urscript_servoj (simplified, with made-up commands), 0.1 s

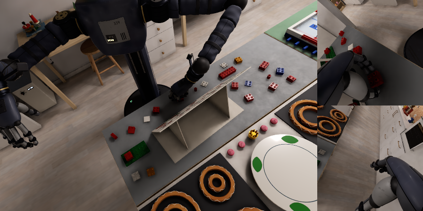R joints 85 43 -53 92 -111 91 -154, 610 -226 334, 0 0 -100, 97 25 0, 96, tips 15 -12 123, 21 106 124, 4 106 125, -13 107 122, -28 104 102. L joints 78 85 -106 124 105 -41 -56, 342 267 29, 0 0 -100, -19 98 0, 41, tips 15 -18 124, 23 -74 126, 6 -74 125, -10 -41 66, -22 -39 60. Torso joints 665. Base. Camera 893 267 796, -55 -12 -83, 4 98 -17
right: servoj([1.4921, 0.7565, -0.9234, 1.6024, -1.9424, 1.5969, -2.6904])
right: rq_move(0)
right: set_thumb([0.015, -0.012, 0.123])
right: set_index([0.021, 0.106, 0.124])
right: set_middle([0.004, 0.106, 0.125])
right: set_ring([-0.013, 0.107, 0.122])
right: set_little([-0.028, 0.104, 0.102])
left: servoj([1.3589, 1.4814, -1.8582, 2.1670, 1.8313, -0.7128, -0.9855])
left: rq_move(147)
left: set_thumb([0.015, -0.018, 0.124])
left: set_index([0.023, -0.074, 0.126])
left: set_middle([0.006, -0.074, 0.125])
left: set_ring([-0.010, -0.041, 0.066])
left: set_little([-0.022, -0.039, 0.060])
set_torso([0.665])
set_base([0.000, 0.000, 0.0000])

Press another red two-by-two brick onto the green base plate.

left: servoj([1.3476, 1.4739, -1.8632, 2.1581, 1.8285, -0.6990, -0.9925])
left: rq_move(168)
left: set_thumb([0.015, -0.022, 0.124])
left: set_index([0.023, -0.069, 0.126])
left: set_middle([0.006, -0.069, 0.125])
left: set_little([-0.021, -0.039, 0.059])
set_base([0.000, 0.000, -0.0003])
